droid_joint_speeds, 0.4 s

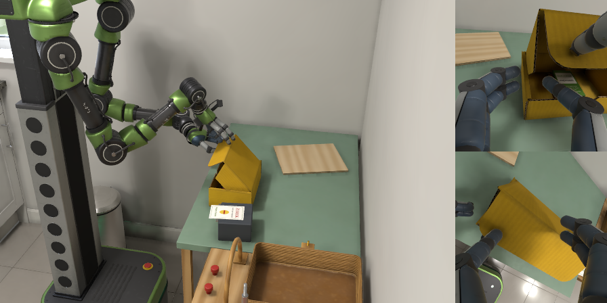R joints -36 12 111 17 -100 78, 526 77 1001, 63 0 -78, 55 -71 45, 80, tips 0 -49 145, 12 48 147, -12 48 147. L joints 8 -23 108 79 -58 13, 507 153 918, 95 -14 -28, -14 -99 1, 30, tips 0 25 145, 12 -23 147, -12 -23 147. Torso joints 666. Base. Camera 885 -1588 1905, -18 85 -49, 98 21 1

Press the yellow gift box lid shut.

[0.00, 0.00, 0.00, 0.00, 0.00, 0.00, 0.36, 0.000, 0.000, 0.000, 0.000, 0.000, 0.000, 0.000, 0.000, 0.000, 0.25, 0.34, 0.17, -0.65, -0.67, 1.07, 0.68, 0.000, 0.010, 0.000, 0.000, -0.009, 0.000, 0.000, -0.012, 0.000, 0.000, 0.000, 0.000, 0.000]
